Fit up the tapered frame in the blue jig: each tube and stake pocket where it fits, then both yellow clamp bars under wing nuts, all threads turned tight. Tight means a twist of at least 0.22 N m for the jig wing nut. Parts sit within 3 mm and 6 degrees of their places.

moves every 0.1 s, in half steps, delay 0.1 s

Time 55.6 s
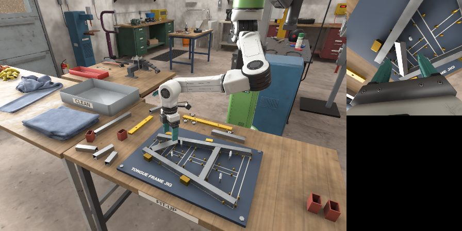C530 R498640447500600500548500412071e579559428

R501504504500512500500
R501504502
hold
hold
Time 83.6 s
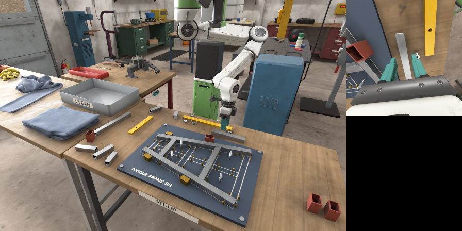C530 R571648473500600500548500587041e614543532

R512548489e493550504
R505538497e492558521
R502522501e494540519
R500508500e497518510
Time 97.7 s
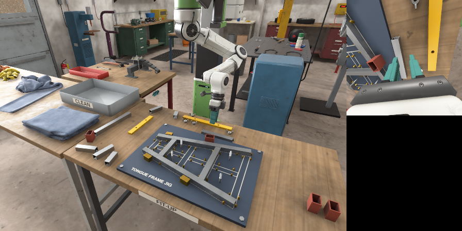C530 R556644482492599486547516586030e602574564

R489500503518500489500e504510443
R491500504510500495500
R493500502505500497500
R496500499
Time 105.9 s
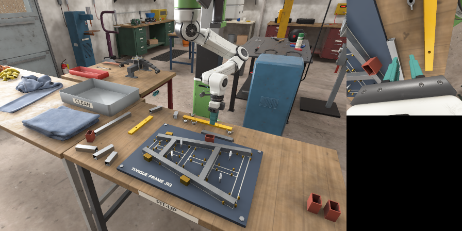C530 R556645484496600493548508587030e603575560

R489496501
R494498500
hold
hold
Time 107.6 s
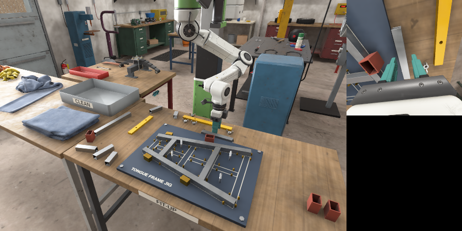C530 R559652472500600500549500587040e603577544

R502536494e491514495
R500522500e494510500
R500510500e496506501
R500502500e498502499
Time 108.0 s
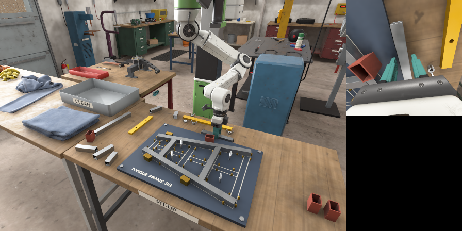C530 R560658470500600500549500587040e602580543

hold
hold
hold
R500500500500500500460
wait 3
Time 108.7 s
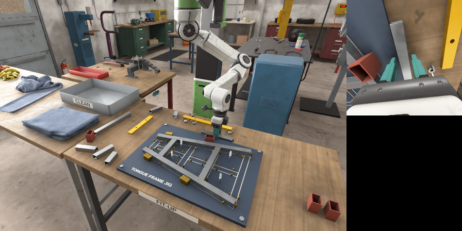C530 R560658470500600500549500587037e601581543

hold
hold
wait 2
R499494502
R499484502498500501500
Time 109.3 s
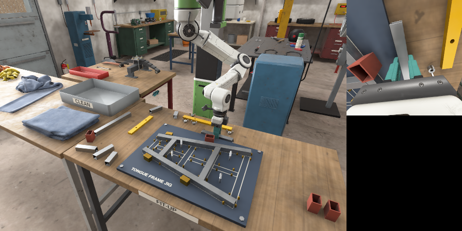C530 R560658470500600500549500587025e601581543

R502478501491500504500
R502478501483500510500
R499484502477500514500e494502571
R499490502472500517500e484508583
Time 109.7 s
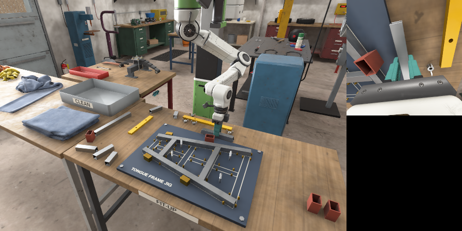C530 R560655470495600491549510587025e602579548

R500496500470500518500
R500498500468500518500
R500498500468500516500
R499498502470500516500
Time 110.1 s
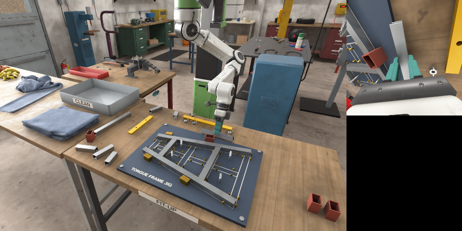C530 R560654470483594470546534582025e598580564

R501500502472500517500
R501500502472500517500
R500500500470500516500
R500500500472500517500
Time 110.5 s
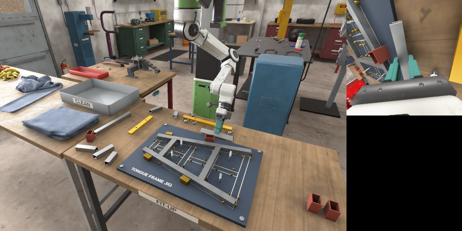C530 R560654470473583452541555573025e593581578

R500498500473500515500
R499500502473500515500
R501502502475498514500
R502504501478498512500
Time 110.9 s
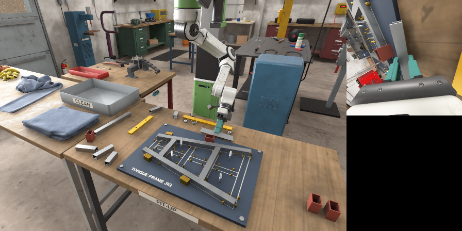C530 R560655471464569437534573560025e591579584

R500508500483500510500
R500512500488500507500
R500510500
R500504500497500503500
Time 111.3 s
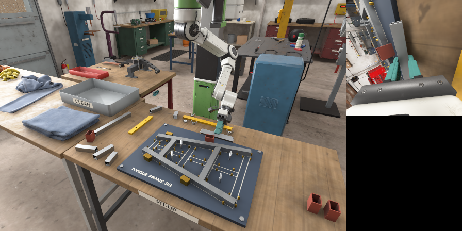C530 R560657470461559429529581552025e593576584

R500500500
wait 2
R499500502500500500510
R500500500500500500504
R499500502
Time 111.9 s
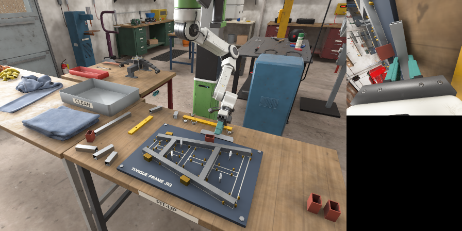C530 R560657471460558429528581551025e594575583

R502498507
R507498512
R511498518503500497500
R511496520507500496500
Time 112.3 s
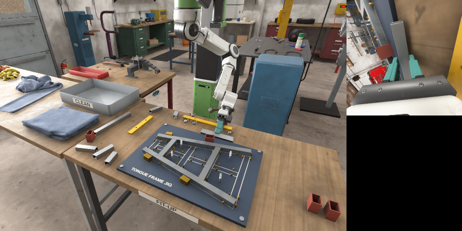C530 R561657472461558429528581551029e595574583

R509492519514500494500
R508488517520500489500e480508525
R506482514522500488500e479512523
R502476509522500488500
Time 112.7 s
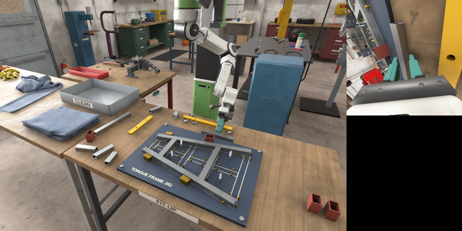C530 R563655476464568436533573559029e593573587

R498476506522500488500
R494478505525500486500
R493482504527500485500
R489484503527500485500
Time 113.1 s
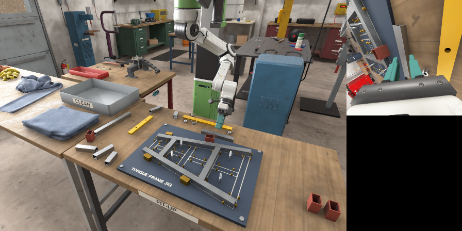C530 R562651477471581449539559571029e591575588

R486486504527500485500
R482488505528500483500
R480490505528500483500
R480492503530500484500e525510428
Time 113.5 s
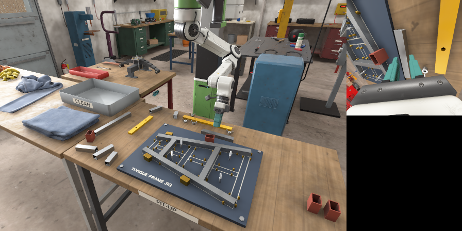C530 R559648478481592466545539581029e596575579

R480492503530500484500
R478492504530500484500
R480492505527500485500
R480492505525500486500
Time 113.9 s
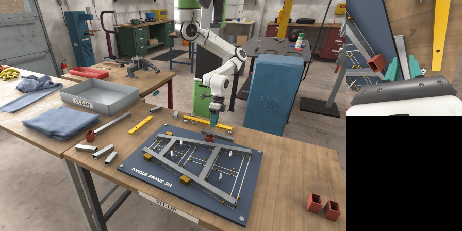C530 R555646479492599486548516586029e601577563

R482492503520500487500
R483492501515502490500e501508446
R487494500509500496500
R492496500504500499500
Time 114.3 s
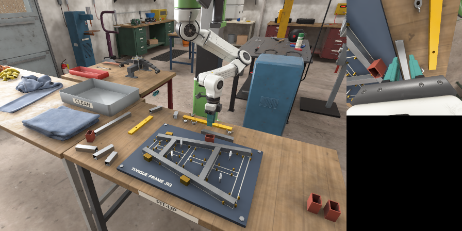C530 R551645479500600499549501587029e603577549

R496498499
hold
hold
hold
R507504496500500500511
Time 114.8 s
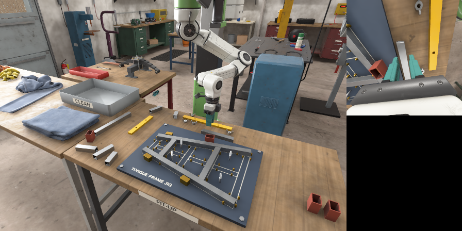C530 R551644479500600500549500587029e603578547

R520508489
R536518477
R546528470e503498497
R541540474e497508497
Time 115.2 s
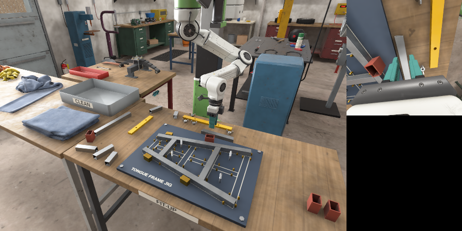C530 R556647476500600500549500587029e603577546

R528548481e494512498
R515546490e492514500
R505536497e491514502
R500520500
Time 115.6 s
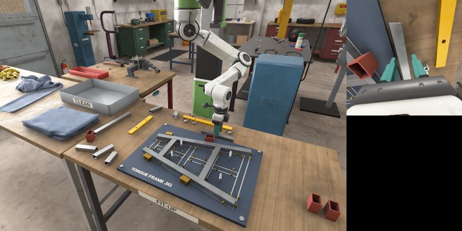C530 R561656473500600500549500587040e602579545

R500510500
R500502500
hold
hold
hold
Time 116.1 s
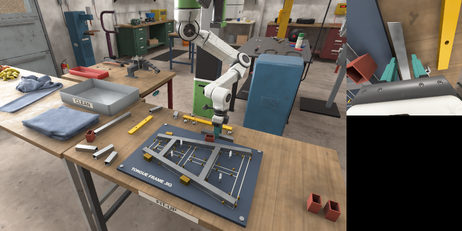C530 R561658473500600500549500587040e601580546

R500500500500502500460
hold
R500500500500500500500
hold
hold
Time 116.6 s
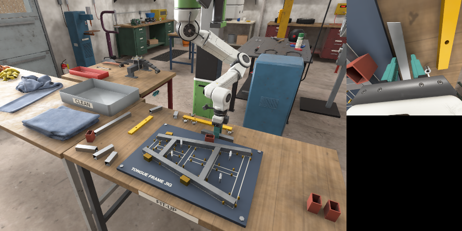C530 R561659473500600500549500587032e602580545

hold
hold
hold
R499492502
R499480502
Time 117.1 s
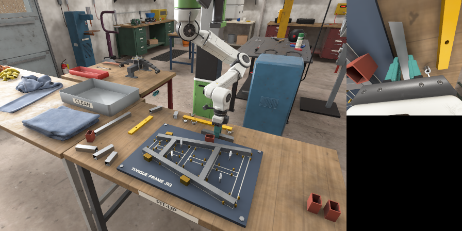C530 R561658473500600500549500587025e602580545

R499458498500498500500
R497432495500496500500e513478498
R489416488500488500500e510484488
R476420476500476500500e501498473
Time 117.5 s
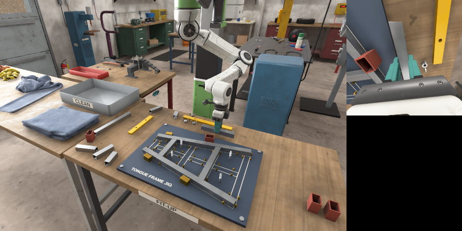C530 R561648472500600500547500588025e603577545

R466442467500466500500
R461466464500462500500
R463484464500462500500
R463492462500462500500
